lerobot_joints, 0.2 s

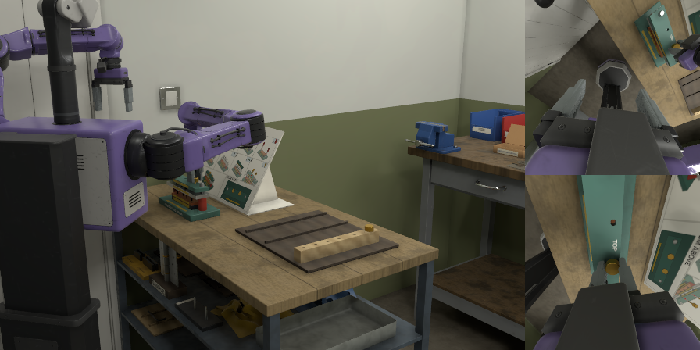R joints 97 35 84 88 -50 -107 28, 549 -138 118, 0 0 -100, 85 -53 0, 25. L joints 151 20 54 86 1 -110 83, 460 90 361, 0 0 -100, 0 -100 0, 94. Torso joints 751. Base. Camera -1212 -800 621, 94 23 -26, 23 -97 -1
{"right_j1.pos": 96.9, "right_j2.pos": 34.6, "right_j3.pos": 83.9, "right_j4.pos": 87.5, "right_j5.pos": -50.0, "right_j6.pos": -106.9, "right_j7.pos": 28.3, "right_grip.pos": 26, "left_j1.pos": 150.8, "left_j2.pos": 20.3, "left_j3.pos": 54.0, "left_j4.pos": 86.5, "left_j5.pos": 0.8, "left_j6.pos": -110.2, "left_j7.pos": 83.0, "left_grip.pos": 100, "t1.pos": 750.8, "forward.pos": 0.0, "left.pos": 0.0, "turn_left.pos": 0.0}

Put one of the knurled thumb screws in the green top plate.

{"right_j1.pos": 102.5, "right_j2.pos": 34.0, "right_j3.pos": 76.4, "right_j4.pos": 87.8, "right_j5.pos": -48.0, "right_j6.pos": -100.5, "right_j7.pos": 66.2, "right_grip.pos": 0, "left_j1.pos": 150.8, "left_j2.pos": 20.2, "left_j3.pos": 53.9, "left_j4.pos": 86.1, "left_j5.pos": 0.9, "left_j6.pos": -110.4, "left_j7.pos": 83.0, "left_grip.pos": 100, "t1.pos": 750.0, "forward.pos": 0.1, "left.pos": 0.0, "turn_left.pos": 0.0}
